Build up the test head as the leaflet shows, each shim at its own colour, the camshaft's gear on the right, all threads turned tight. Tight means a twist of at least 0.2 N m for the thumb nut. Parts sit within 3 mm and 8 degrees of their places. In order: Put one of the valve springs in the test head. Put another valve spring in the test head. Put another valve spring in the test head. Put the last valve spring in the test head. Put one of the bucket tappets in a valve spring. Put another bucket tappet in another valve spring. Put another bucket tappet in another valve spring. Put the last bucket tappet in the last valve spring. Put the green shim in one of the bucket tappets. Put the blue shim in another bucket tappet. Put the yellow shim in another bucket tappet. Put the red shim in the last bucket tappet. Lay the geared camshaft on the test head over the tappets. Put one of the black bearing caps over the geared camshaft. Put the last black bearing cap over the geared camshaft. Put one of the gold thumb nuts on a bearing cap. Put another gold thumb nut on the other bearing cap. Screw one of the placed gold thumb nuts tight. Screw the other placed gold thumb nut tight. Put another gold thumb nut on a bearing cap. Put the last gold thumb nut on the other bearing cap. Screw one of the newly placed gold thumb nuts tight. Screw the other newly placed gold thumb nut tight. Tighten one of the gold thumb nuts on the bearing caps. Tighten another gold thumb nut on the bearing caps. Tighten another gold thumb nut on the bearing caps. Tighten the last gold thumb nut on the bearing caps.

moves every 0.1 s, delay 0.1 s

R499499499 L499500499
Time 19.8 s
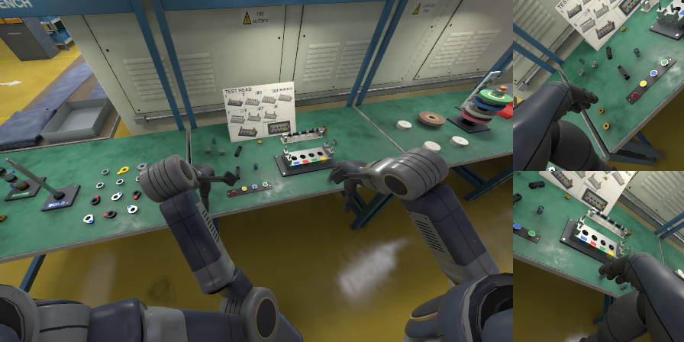C550 R561615329500600500497500600096t515488623i521606624m504606625r487607622l472604602e610609261 L466619329500600500503500400096t515512623i521394624m504394625r487393622l472396602e498617256

B502498501
B507494502
B513489504
L501500501 B520484506
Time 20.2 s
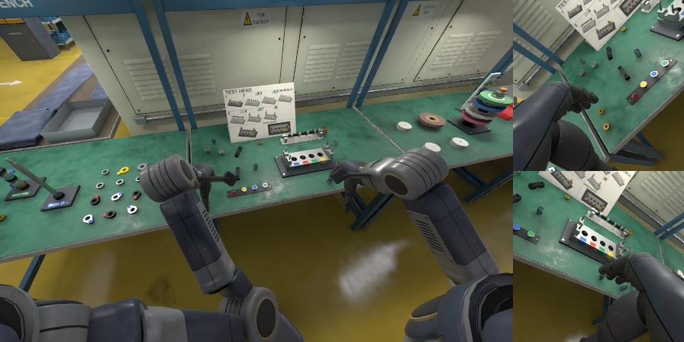C550 R562614329500600500497500600096t515488623i521606624m504606625r487607622l472604602e611609263 L466619330500600500503500400096t515512623i521394624m504394625r487393622l472396602e499617258

B527478509
B533473511
B538469512
B542465513
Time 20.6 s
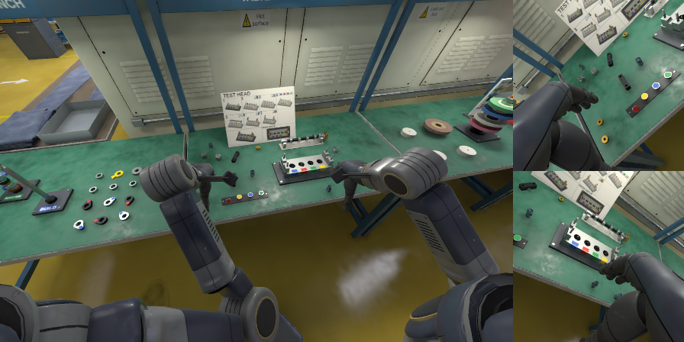C550 R561614329500600500497500600096t515488623i521606624m504606625r487607622l472604602e609609259 L466619329500600500503500400096t515512623i521394624m504394625r487393622l472396602e497617255

B546462515
B549460516
B552458517
B554456517
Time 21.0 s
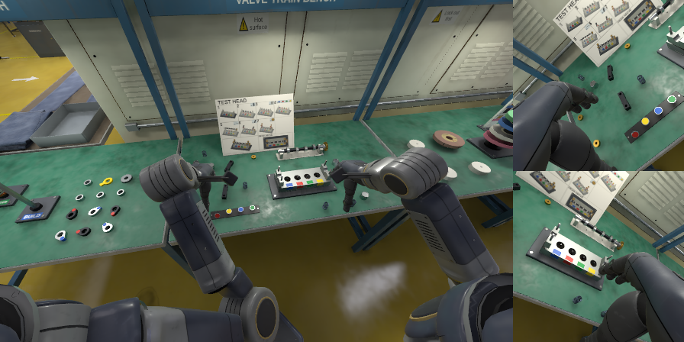C550 R561615329500600500497500600096t515488623i521606624m504606625r487607622l472604602e608609258 L466619329500600500503500400096t515512623i521394624m504394625r487393622l472396602e496617254

B555455518
B554456517
B553457517
B551458516
